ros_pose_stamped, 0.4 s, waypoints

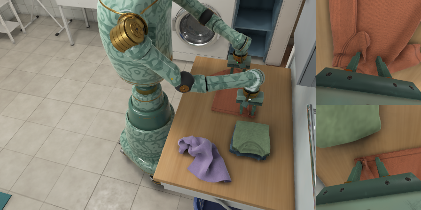R 549 -123 823, 5 0 -100, -100 0 -5, 40. L 483 120 827, 5 -1 -100, -100 1 -5, 46. Base. Camera 438 -1022 1790, -24 64 -73, 96 28 -6
right_pose: {position: {x: 0.5491, y: -0.1226, z: 0.8231}, orientation: {x: -0.708, y: 0.706, z: -0.017, w: 0.016}}
right_gripper: {position: 0.0404}
left_pose: {position: {x: 0.4825, y: 0.1197, z: 0.8274}, orientation: {x: -0.704, y: 0.710, z: -0.021, w: 0.016}}
left_gripper: {position: 0.0462}
base: {forward: 0.0000, left: 0.0000, turn_left: 0.000}

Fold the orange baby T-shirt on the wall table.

right_pose: {position: {x: 0.5119, y: -0.1202, z: 0.8939}, orientation: {x: -0.709, y: 0.706, z: 0.003, w: 0.000}}
left_pose: {position: {x: 0.4499, y: 0.1176, z: 0.8964}, orientation: {x: -0.704, y: 0.710, z: -0.002, w: 0.000}}
